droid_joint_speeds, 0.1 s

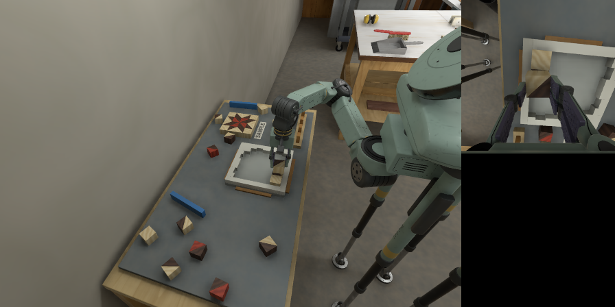R joints 69 106 -61 127 -59 101 -30, 547 -2 966, 0 1 -100, 100 9 0, 41. Torso joints 585. Base. Camera 473 688 1647, 28 -68 -68, -95 -32 -7

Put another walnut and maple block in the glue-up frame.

[0.24, -0.02, -0.07, -0.01, -0.08, -0.03, -0.09, 0.72, 0.006, 0.000, 0.000, 0.00]
